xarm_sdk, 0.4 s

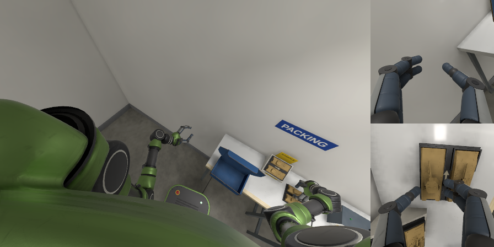R 411 -643 41, -3 -7 -100, -99 11 2, 45, tips 0 -32 145, 12 30 147, -12 30 147. L 500 139 200, 81 -57 -15, -49 -50 -71, 40, tips 0 29 146, 12 -28 146, -12 -28 146. Base. Camera 98 23 964, 50 19 -84, 35 -94 0
right.set_servo_cartesian([411.0, -643.1, 40.6, 178.7, -4.0, -96.4])
right.set_gripper_position(303)
right.move_thumb(0.0, -31.8, 145.5)
right.move_index(11.5, 30.5, 146.7)
right.move_middle(-11.5, 30.2, 146.5)
left.set_servo_cartesian([500.2, 139.2, 199.9, -102.1, -43.5, -117.0])
left.set_gripper_position(270)
left.move_thumb(0.0, 29.1, 145.6)
left.move_index(11.5, -28.2, 146.3)
left.move_middle(-11.5, -28.0, 146.5)
base.move(0.0, 0.0, 0.0)

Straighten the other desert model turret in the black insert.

right.set_servo_cartesian([410.6, -643.4, 37.1, 178.7, -4.1, -96.4])
right.set_gripper_position(266)
right.move_thumb(0.0, -26.8, 145.5)
right.move_index(11.5, 25.5, 146.7)
right.move_middle(-11.5, 25.2, 146.5)
left.set_servo_cartesian([499.9, 139.3, 200.0, -102.1, -43.6, -117.0])
left.set_gripper_position(271)
left.move_thumb(0.0, 29.2, 145.6)
left.move_index(11.5, -28.3, 146.2)
left.move_middle(-11.5, -28.3, 146.4)
base.move(0.0, 0.1, 0.0)
